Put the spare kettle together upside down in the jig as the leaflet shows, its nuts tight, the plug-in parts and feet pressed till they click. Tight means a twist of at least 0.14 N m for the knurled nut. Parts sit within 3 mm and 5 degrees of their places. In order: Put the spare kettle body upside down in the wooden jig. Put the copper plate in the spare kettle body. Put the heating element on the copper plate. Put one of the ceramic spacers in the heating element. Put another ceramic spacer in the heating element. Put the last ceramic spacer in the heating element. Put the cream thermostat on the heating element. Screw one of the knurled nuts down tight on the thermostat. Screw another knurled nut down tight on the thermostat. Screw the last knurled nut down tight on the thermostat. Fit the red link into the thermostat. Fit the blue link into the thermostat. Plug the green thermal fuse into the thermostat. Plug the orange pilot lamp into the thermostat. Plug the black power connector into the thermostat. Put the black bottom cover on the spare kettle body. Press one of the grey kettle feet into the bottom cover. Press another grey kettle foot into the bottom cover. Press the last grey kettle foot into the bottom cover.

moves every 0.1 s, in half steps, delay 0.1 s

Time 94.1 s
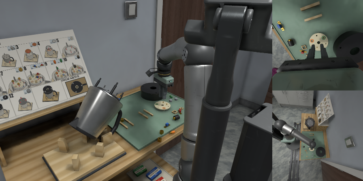C527 R538642499500600499451501587018e551555415

R499516502
hold
hold
hold
R498510499500498500540
R497522500500498500540
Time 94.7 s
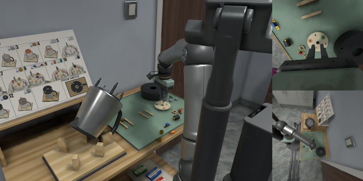C527 R537645499500600500451500587023e551555416

R497532500500500500540
R500536500500500500540
R500530500502500501522
R500520500
hold
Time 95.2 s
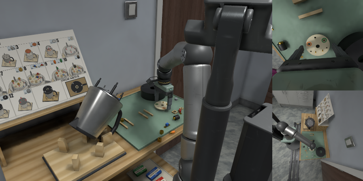C527 R537653499500600500450500587100e551556418

hold
R500500500
hold
R500500500500500500460
R500500500500500500460
R500500500500500500460
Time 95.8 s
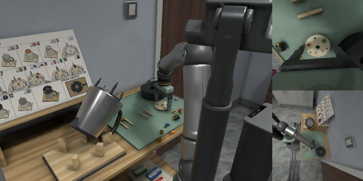C527 R537653499500600500450499587087e551556418

R500500500500500500490
R500498500500500500490
R500484500500500500490
R497466497
R486438485
R471416472
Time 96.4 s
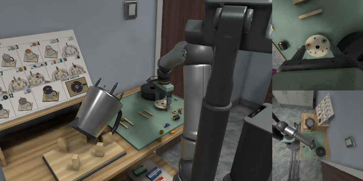C527 R537648499500600500451499587087e550555414

R449414448
R433424431498500499500
R425428425
R425432425
R424430423
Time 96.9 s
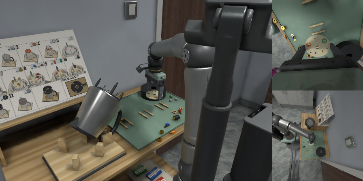C527 R520626482500600501451499587087e547549395

R424430423
R424430423500502500500
R424430423
R424430423
R425432425
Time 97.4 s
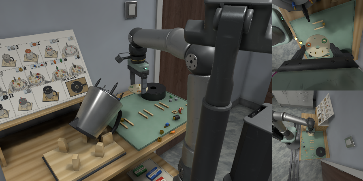C527 R497604459500600501451499587087e546548382

R424432423
R421434423
R419442419
R416456417499502502500
R413476411
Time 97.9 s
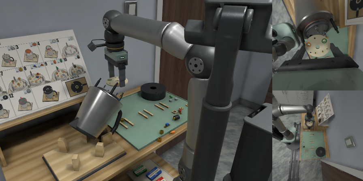C527 R477589439500600501452499587087e544548381

R410494411
R410512411
R411526413
R425542425
R442552442
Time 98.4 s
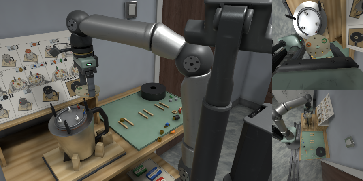C527 R452591414500600501452499588087e537549388

R467550468
R488540490
R498520499
hold
R502500501
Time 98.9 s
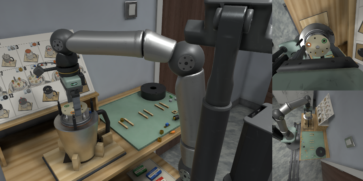C527 R446601408500600501452499588087e535550389

hold
hold
hold
R501502498498496499500
R503502497498494499500
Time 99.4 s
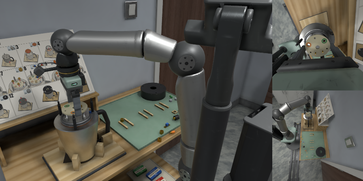C527 R447601408500600500451500587087e535550389

R501502498500494500500
R501502498
R500506500
R500506500
R500506500
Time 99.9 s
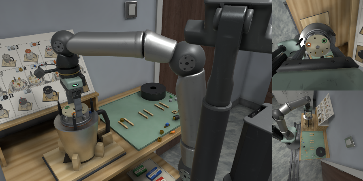C527 R447602408500600500449500586087e535550389

R500506500
R500506500
hold
hold
hold
R500506500
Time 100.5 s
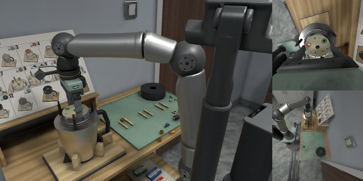C527 R447603408500600500449500586087e535550389

R500512500
R500512500
R500510500
hold
hold
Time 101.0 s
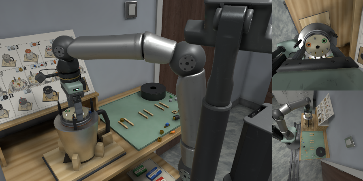C527 R447606408500600500449500586087e535550389

hold
R500500500500500500510
R500500500500500500508
hold
hold
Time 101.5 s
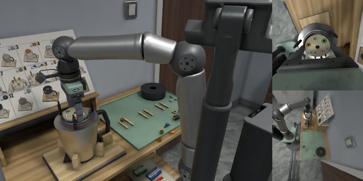C527 R447606408500600500449500586095e535550389

R500492500
R500478500
R515466507
R537460524500498500500
R563476541500494500500
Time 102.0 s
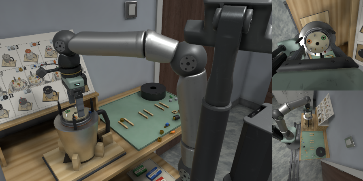C527 R451599410500600500448500586095e538549386

R583512556500492500500
R590540567500492500500
R583552575500494500500
R570558581500494497500
R556564588501494498500
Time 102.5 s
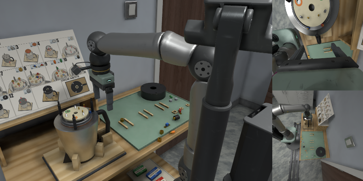C527 R474611431500600500442500581095e546548377

R539570595500494500500
R528572596500494500500
R521574598501496498500
R521574598501496498500
R518574589500496500500e487512576
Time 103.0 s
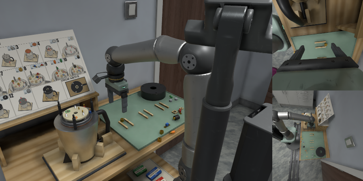C527 R481629456501600499438501579095e541549392

R515576574502496501500e491514572
R509566550e494514553
R502548523
R500526506
R500510500
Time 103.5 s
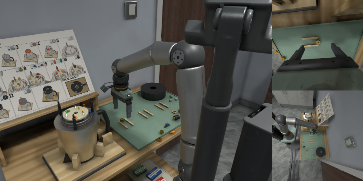C527 R484645467500600500437500577095e540552405

hold
R500500500
hold
R500504500500500500460
R497514500500498500460
R497524500500498500460
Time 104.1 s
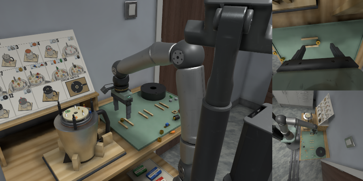C527 R483646467500600500436500577056e539552406

R499532502500500500473
R499532502
R499526502
R500516500
hold
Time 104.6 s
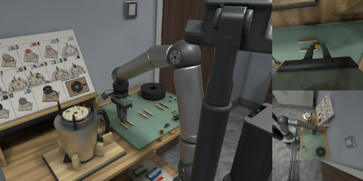C527 R483654468500600500436500577029e538554409

hold
hold
R500500500500500500471
hold
hold
hold
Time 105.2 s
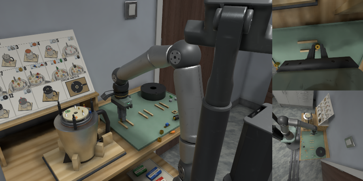C527 R483654468500600500436500577017e538554409

R500492500
R500478500
R497454495500494500500
R489424485500488500500
R477410469500474500500
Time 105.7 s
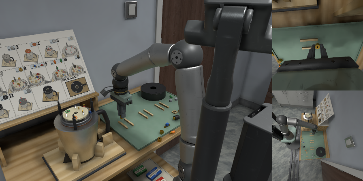C527 R482643466500600500433500574017e540552404

R459410446500452500500
R447414430500438500500
R444418425500434500500
R444420425498432499500
R443420422498432499500
